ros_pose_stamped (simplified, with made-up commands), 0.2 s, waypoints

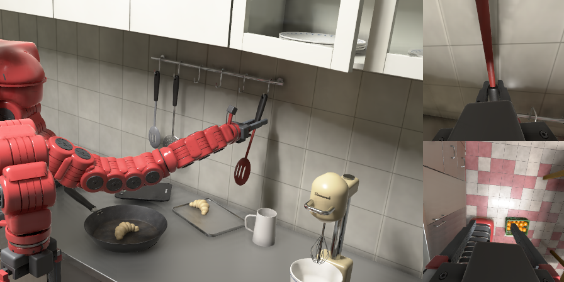R 655 -168 289, 0 0 -100, 0 -100 0, 80. L 503 862 404, 16 98 11, -98 17 -6, 20. Camera 1282 -584 862, -53 78 -32, 81 58 7
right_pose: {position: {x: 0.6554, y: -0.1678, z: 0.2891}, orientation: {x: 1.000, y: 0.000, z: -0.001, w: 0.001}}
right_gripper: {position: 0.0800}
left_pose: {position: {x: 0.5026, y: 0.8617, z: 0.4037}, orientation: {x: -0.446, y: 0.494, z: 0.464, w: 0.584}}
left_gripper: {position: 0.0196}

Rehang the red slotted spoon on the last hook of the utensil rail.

right_pose: {position: {x: 0.6547, y: -0.1680, z: 0.2893}, orientation: {x: 1.000, y: 0.000, z: 0.000, w: 0.001}}
left_pose: {position: {x: 0.5029, y: 0.8707, z: 0.4042}, orientation: {x: -0.433, y: 0.477, z: 0.468, w: 0.605}}
left_gripper: {position: 0.0002}
